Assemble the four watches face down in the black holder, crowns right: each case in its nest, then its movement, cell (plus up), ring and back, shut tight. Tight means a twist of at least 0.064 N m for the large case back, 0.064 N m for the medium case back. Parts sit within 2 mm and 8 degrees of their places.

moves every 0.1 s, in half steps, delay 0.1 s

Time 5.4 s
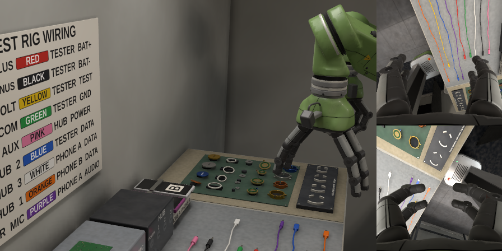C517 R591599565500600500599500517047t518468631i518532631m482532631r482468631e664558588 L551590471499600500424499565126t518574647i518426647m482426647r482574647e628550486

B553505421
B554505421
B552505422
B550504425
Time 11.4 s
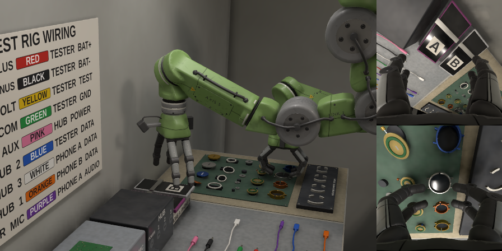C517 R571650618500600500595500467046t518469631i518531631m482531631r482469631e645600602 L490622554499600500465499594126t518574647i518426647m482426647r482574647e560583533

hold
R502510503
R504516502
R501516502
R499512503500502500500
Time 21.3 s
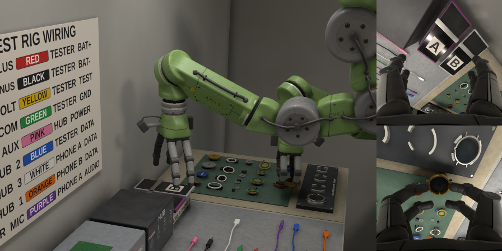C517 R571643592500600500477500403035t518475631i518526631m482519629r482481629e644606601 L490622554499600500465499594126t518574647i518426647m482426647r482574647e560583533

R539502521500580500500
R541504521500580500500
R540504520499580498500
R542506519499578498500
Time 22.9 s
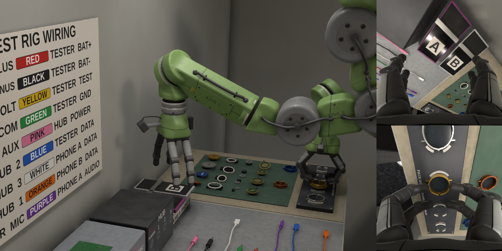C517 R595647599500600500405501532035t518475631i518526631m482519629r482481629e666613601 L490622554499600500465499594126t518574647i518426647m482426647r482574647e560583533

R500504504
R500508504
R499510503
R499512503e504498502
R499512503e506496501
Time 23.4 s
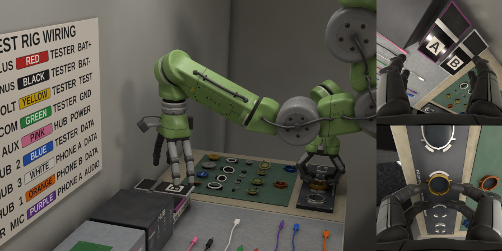C517 R595648600501600500405501532035t518475631i518526631m482519629r482481629e667613601 L490622554499600500465499594126t518574647i518426647m482426647r482574647e560583533

R501510502e506498501
R501508502e504500502
Re501500502
hold
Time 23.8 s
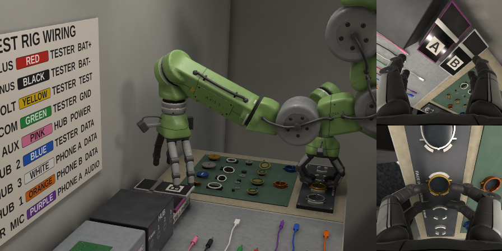C517 R595650599500600500405501532035t518475631i518526631m482519629r482481629e667612601 L490622554499600500465499594126t518574647i518426647m482426647r482574647e560583533

hold
R499504503t500502499i500496499
Rt500499500i500499500
Ri500501500m500501500r500499500
Rt500498500i500502500m500502500r500498500
R500498504t500497500i500504500m500505500r500495500
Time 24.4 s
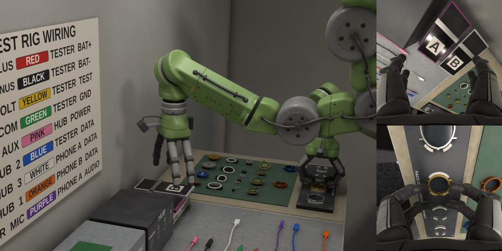C517 R595650600500600500405501532036t518474631i518526631m482519629r482480629e667612601 L490622554499600500465499594126t518574647i518426647m482426647r482574647e560583533

R499494503t500497500i500504500m500509501r500492501
R499496503i500502499
Rt500499499r500495501
Rr500497501
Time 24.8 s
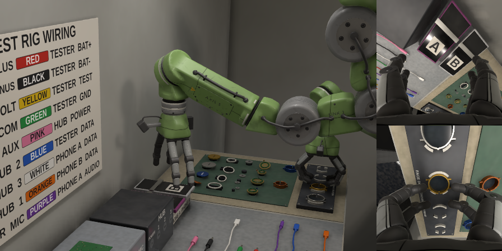C517 R595648600500600500405501532042t518471631i518529631m482527630r482473629e667612601 L490622554499600500465499594126t518574647i518426647m482426647r482574647e560583533

hold
R500500504t500502500i500499500m500499500r500501501
R498492513500502500500
R496484524500504500500
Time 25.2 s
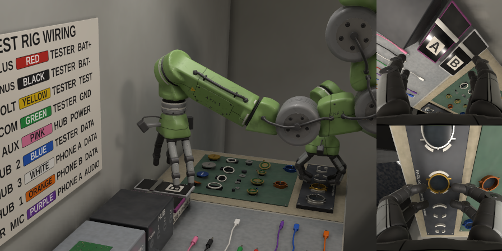C517 R595648600501600500405501532041t518471630i518529630m482528630r482472630e667612601 L490622554499600500465499594126t518574647i518426647m482426647r482574647e560583533

R492484540500508500500i500499500
R487486560500510500500
R484490576500512500500
R478494586500512500500
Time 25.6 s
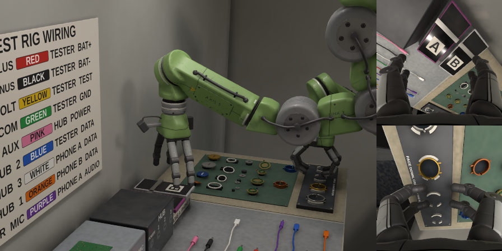C517 R592644612500600499408501539039t518473630i518528630m482527630r482473631e662609598 L490622554499600500465499594126t518574647i518426647m482426647r482574647e560583533

R479500591503512501500
R480504593503512501500
R480510590503512501500
R481516583501512502500
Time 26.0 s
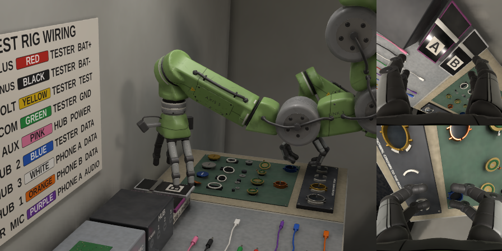C517 R588644630500600500412500547039t518473630i518528630m482527630r482473631e652609599 L490622554499600500465499594126t518574647i518426647m482426647r482574647e560583533

R484522569500512500500
R488524552502510499500
R491522531503506501500
R495518515
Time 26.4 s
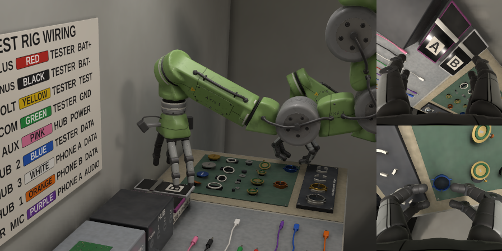C517 R585648641500600500415500553039t518473630i518528630m482527630r482473631e646612602 L490622554499600500465499594126t518574647i518426647m482426647r482574647e560583533

R500512507
R501506502500502500500
hold
R499504503500500500500
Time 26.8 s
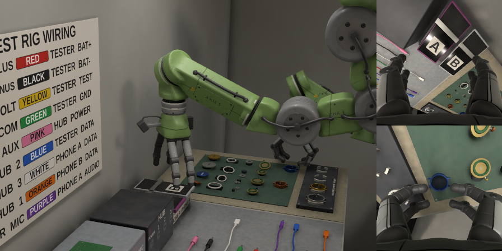C517 R585649641500600500415500553039t518473630i518528630m482527630r482473631e646612602 L490622554499600500465499594126t518574647i518426647m482426647r482574647e560583533

hold
hold
R498510501
R498518501
R499518503
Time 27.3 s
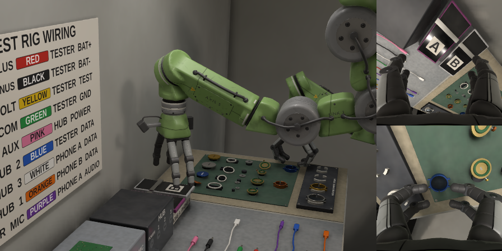C517 R585651641500600500415500553039t518473630i518528630m482527630r482473631e646613602 L490622554499600500465499594126t518574647i518426647m482426647r482574647e560583533

R501514502
hold
R499506503
R499504503
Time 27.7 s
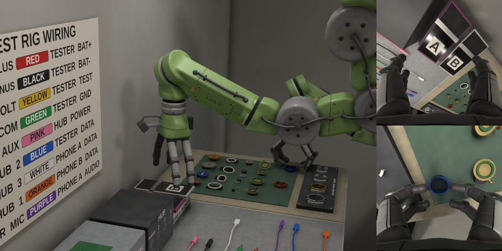C517 R585652641500600500415500553039t518473630i518528630m482527630r482473631e646614602 L490622554499600500465499594126t518574647i518426647m482426647r482574647e560583533

hold
Rt500502500i500497500m500498500r500503500
Rt500504500i500495500m500496500r500505500
Rt500504500r500505500
Rt500504500i500495500m500496500r500504500
Rm500496500
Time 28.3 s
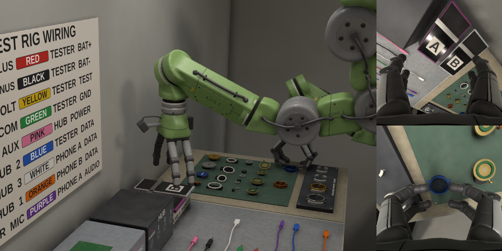C517 R585652641500600500415500553032t518476631i518524630m482524630r482477631e646614602 L490622554499600500465499594126t518574647i518426647m482426647r482574647e560583533

Rt500500499i500497499m500498500r500502499
Rt500501498i500494497m500497498r500504498
hold
R499502503t500504499i500493498m500496499r500505499
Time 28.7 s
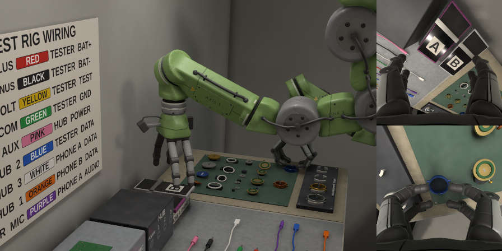C517 R585652641500600500415500553031t518475630i518523630m482521629r482480629e646614602 L490622554499600500465499594126t518574647i518426647m482426647r482574647e560583533

R499496503t500505499
R501488502
R506478494500498500500t500505498
R512472485500494500500
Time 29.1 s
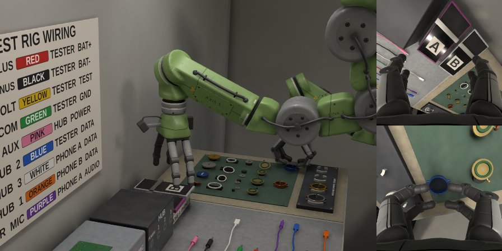C517 R585650641500600500415500553031t518475631i518523631m482517629r482484629e646613602 L490622554499600500465499594126t518574647i518426647m482426647r482574647e560583533

R525472468499488498500
R538476448499484498500
R550486432500482500500t500504498 L501502502
R554498427500482500500i500494497m500501500r500499500
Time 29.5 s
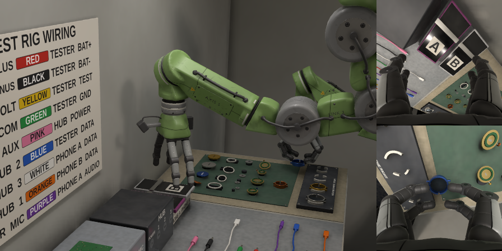C517 R591644633500600501411500545031t518476631i518523631m482517629r482485629e656609597 L490622554499600500465499594126t518574647i518426647m482426647r482574647e560583533

R547512436497482499500t500503499i500495498
R538520451497484499500m500501501
R523522472497490499500m500501501r500499501
R510520486499494498500i500496498m500501501r500499501
